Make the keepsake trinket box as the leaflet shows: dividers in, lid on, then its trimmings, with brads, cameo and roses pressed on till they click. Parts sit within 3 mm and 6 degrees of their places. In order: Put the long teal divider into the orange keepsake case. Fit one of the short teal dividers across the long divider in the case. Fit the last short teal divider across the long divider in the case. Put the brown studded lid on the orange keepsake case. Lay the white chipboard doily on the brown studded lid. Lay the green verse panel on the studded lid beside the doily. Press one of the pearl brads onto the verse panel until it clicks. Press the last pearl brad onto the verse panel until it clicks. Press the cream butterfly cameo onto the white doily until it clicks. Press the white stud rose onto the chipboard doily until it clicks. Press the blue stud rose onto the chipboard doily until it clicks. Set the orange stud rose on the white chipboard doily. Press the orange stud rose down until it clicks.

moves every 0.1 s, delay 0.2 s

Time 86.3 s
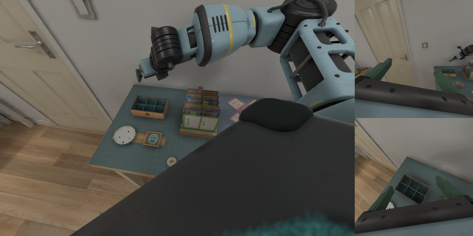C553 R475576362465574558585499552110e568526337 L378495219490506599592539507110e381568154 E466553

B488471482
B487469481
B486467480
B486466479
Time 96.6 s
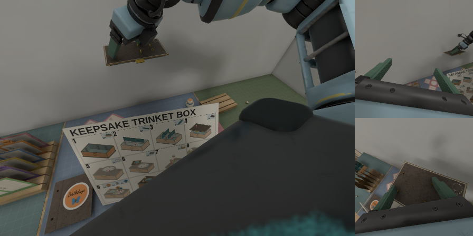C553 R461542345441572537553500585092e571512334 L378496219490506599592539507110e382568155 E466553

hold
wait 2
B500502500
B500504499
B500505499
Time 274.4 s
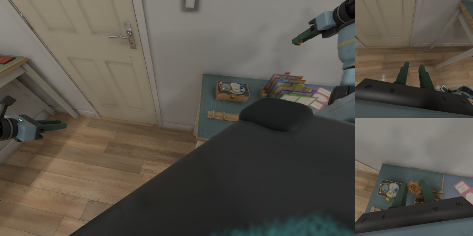C553 R630558399485580558597500525034e621562309 L385605321531573562589500455027e379564210 E466553

R458512504502496501500
R456516504503497501500
R458521505503498501500
R464528505503498502500
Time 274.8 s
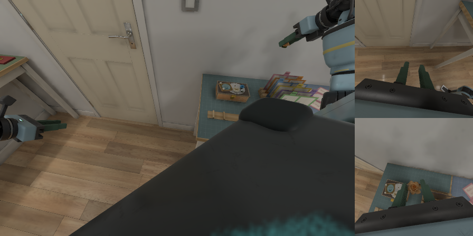C553 R616562400483579559596500529034e619568308 L385605321531573561589500455027e379563210 E466553

R470535503503498502500e486532493
R475541502503499501500
R479544501502499500500
R482546500501498500500
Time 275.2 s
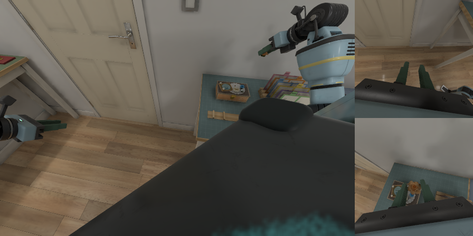C553 R600574401480576562595500531034e614579306 L385605321531573561589500455027e379563210 E466553

R482547501501498501500e487527486
R483545501501498501500e486525487
R484543500501498500500e488521487
R486536500501498500500e490517489
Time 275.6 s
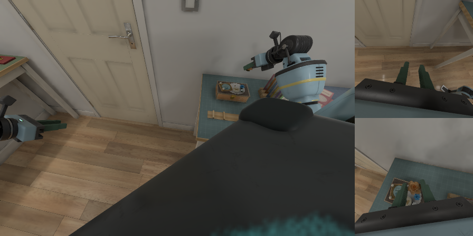C553 R591594402478574563594500533034e609592301 L385605321531573562589500455027e379564210 E466553

R489529500
R494516500
hold
hold
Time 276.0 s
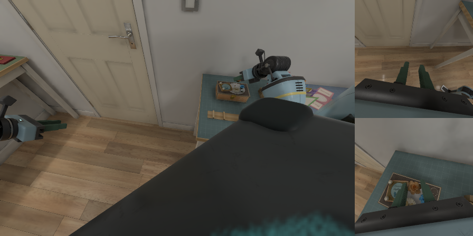C553 R585610402476574563593500536034e604599296 L385605321531573561589500455027e379564210 E466553

hold
R500503499
R500506499501500500500
R500507498501500501500
R500506498
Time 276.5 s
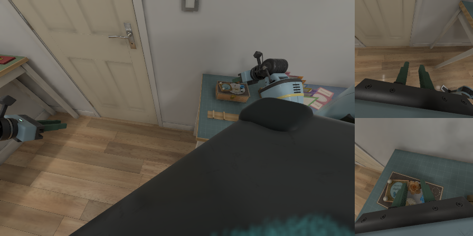C553 R584612402476574563593500535034e604600296 L385605321531573562589500455027e379563210 E466553

R500504499
hold
hold
hold
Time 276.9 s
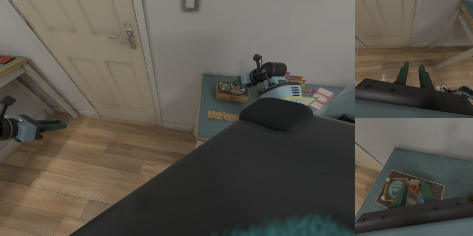C553 R584614401475573564593501535034e604601294 L385605321531573562589500455027e379563210 E466553

R500501500
hold
R500502500
R500503500
R500504500
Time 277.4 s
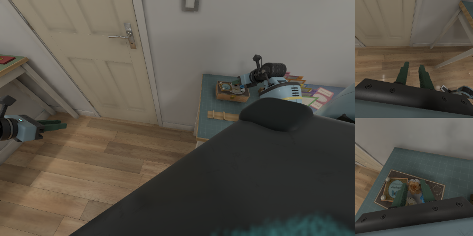C553 R584614401475573564593501535034e603601294 L385605321531573562589500455027e379563210 E466553

R500504500
R500503500
R500503499
hold
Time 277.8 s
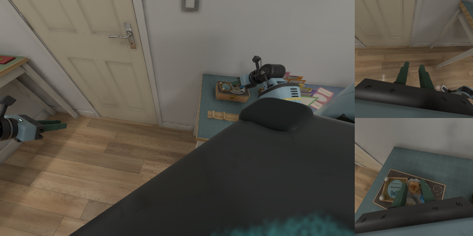C553 R584616401475573564594501535034e603602294 L385605321531573562589500455027e379564210 E466553

R500501500
hold
hold
R500501500500500500508
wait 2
